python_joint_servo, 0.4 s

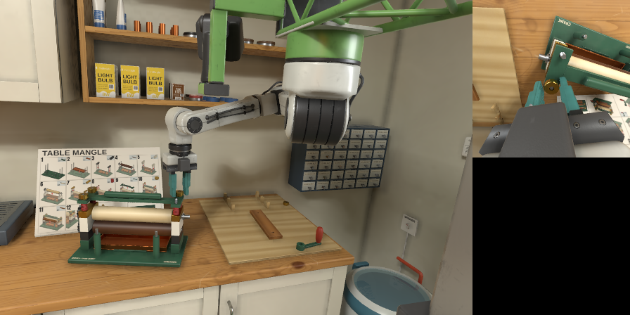R joints 20 94 -103 129 84 -77 -86, 683 244 1092, 0 0 -100, -27 96 0, 31. Torso joints 575. Base. Camera -210 300 1423, 94 -25 -23, -24 -97 6
arm.servo_j([0.350, 1.636, -1.803, 2.251, 1.471, -1.349, -1.508])
arm.gripper.move(0.031)
torso.move(0.575)
base.move(0.000, 0.000, 0.000)

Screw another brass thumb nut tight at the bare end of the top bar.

arm.servo_j([0.346, 1.673, -1.815, 2.255, 1.488, -1.315, -2.421])
arm.gripper.move(0.017)
torso.move(0.572)
